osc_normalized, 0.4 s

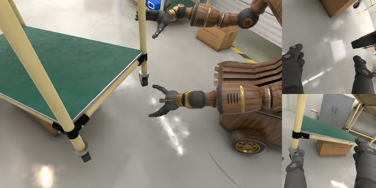R 614 -89 380, 57 81 -13, 79 -49 38, 126, tips 0 -75 145, 23 74 147, 0 74 147, -23 74 147. L 464 163 124, 77 -23 -60, 27 -74 62, 126, tips 0 75 145, 23 -74 146, 0 -74 147, -23 -74 147. Camera 378 721 743, 19 -67 -72, -94 -33 6

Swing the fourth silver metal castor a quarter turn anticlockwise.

[0.000, 0.000, 0.000, 0.000, 0.000, 0.000, -1.00, 0.000, 0.000, 0.000, 0.000, 0.000, 0.000, 0.000, 0.000, 0.000, 0.000, 0.000, 0.000, -0.267, 0.304, 0.047, 0.055, 0.173, -0.019, -1.00, 0.000, 0.000, 0.000, 0.000, 0.000, 0.000, 0.000, 0.000, 0.000, 0.000, 0.000, 0.000]
